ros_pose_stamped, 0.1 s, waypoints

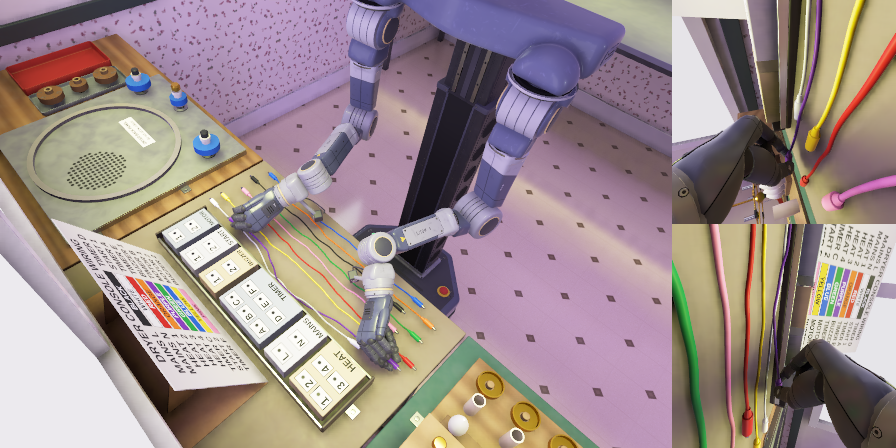R 526 -208 28, 35 -74 -57, 92 40 4, 0, tips 14 35 125, 16 57 127, 6 43 71, -10 40 63, -21 39 57. L 510 307 28, -2 82 -57, -100 -5 -4, 0, tips 14 -37 124, 16 -58 126, 6 -44 71, -10 -40 63, -21 -39 57. Base. Camera 883 437 920, -47 -41 -78, -71 70 7
right_pose: {position: {x: 0.5256, y: -0.2076, z: 0.0276}, orientation: {x: 0.492, y: 0.737, z: -0.240, w: 0.397}}
right_gripper: {position: 0.0000}
right_thumb: {thumb_x: 0.0138, thumb_y: 0.0353, thumb_z: 0.1254}
right_index: {index_x: 0.0158, index_y: 0.0566, index_z: 0.1268}
right_middle: {middle_x: 0.0061, middle_y: 0.0434, middle_z: 0.0706}
right_ring: {ring_x: -0.0100, ring_y: 0.0400, ring_z: 0.0628}
right_little: {little_x: -0.0211, little_y: 0.0391, little_z: 0.0569}
left_pose: {position: {x: 0.5100, y: 0.3071, z: 0.0276}, orientation: {x: -0.649, y: 0.604, z: 0.324, w: 0.330}}
left_gripper: {position: 0.0000}
left_thumb: {thumb_x: 0.0143, thumb_y: -0.0367, thumb_z: 0.1245}
left_index: {index_x: 0.0157, index_y: -0.0583, index_z: 0.1259}
left_middle: {middle_x: 0.0061, middle_y: -0.0436, middle_z: 0.0715}
left_ring: {ring_x: -0.0098, ring_y: -0.0402, ring_z: 0.0626}
left_little: {little_x: -0.0208, little_y: -0.0391, little_z: 0.0566}
base: {forward: 0.0000, left: 0.0000, turn_left: 0.000}

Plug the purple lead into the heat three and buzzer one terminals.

right_pose: {position: {x: 0.5267, y: -0.2074, z: 0.0291}, orientation: {x: 0.492, y: 0.737, z: -0.240, w: 0.397}}
right_thumb: {thumb_x: 0.0159, thumb_y: 0.0465, thumb_z: 0.1223}
right_index: {index_x: 0.0176, index_y: 0.0468, index_z: 0.1236}
right_middle: {middle_x: 0.0061, middle_y: 0.0434, middle_z: 0.0666}
right_ring: {ring_x: -0.0100, ring_y: 0.0400, ring_z: 0.0600}
right_little: {little_x: -0.0208, little_y: 0.0401, little_z: 0.0540}
left_pose: {position: {x: 0.5102, y: 0.3070, z: 0.0276}, orientation: {x: -0.647, y: 0.606, z: 0.322, w: 0.332}}
left_thumb: {thumb_x: 0.0147, thumb_y: -0.0441, thumb_z: 0.1220}
left_index: {index_x: 0.0165, index_y: -0.0517, index_z: 0.1239}
left_middle: {middle_x: 0.0062, middle_y: -0.0437, middle_z: 0.0671}
left_ring: {ring_x: -0.0098, ring_y: -0.0406, ring_z: 0.0589}
left_little: {little_x: -0.0210, little_y: -0.0398, little_z: 0.0536}
base: {forward: 0.0004, left: -0.0002, turn_left: 0.001}
